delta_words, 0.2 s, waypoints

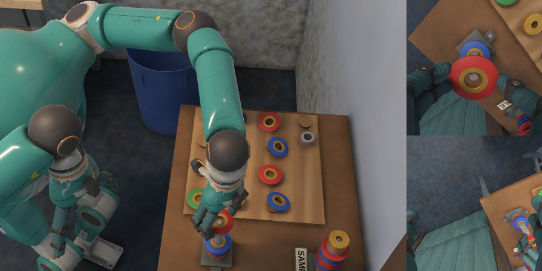R -196 789 433, 0 100 0, 47 0 88, 126, tips 0 -75 146, 12 74 147, -12 74 147. L 44 928 498, -2 100 -1, 76 2 65, 50, tips 0 34 145, 12 -33 146, -12 -33 146. Base. Camera 1089, 1 79 61, 100 -1 0

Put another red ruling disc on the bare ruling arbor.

R right 0 L down 19 away 1 ccw 1 tipleft 1 close 15t500486497i500511498m500511498 B500500500
